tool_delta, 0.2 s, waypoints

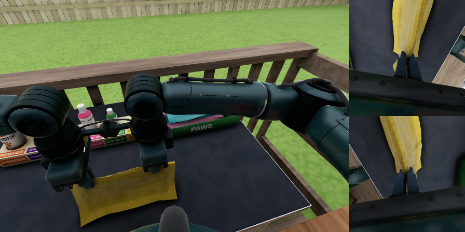R -49 370 227, 0 100 0, -25 0 97, 5. L -196 370 188, 0 100 -1, 25 -1 -97, 4. Base. Head 0 42. Camera 483, 0 67 74, 100 0 0

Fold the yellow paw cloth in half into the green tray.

R497502473500500500499 L504498474500500500499 B500500500 E499501
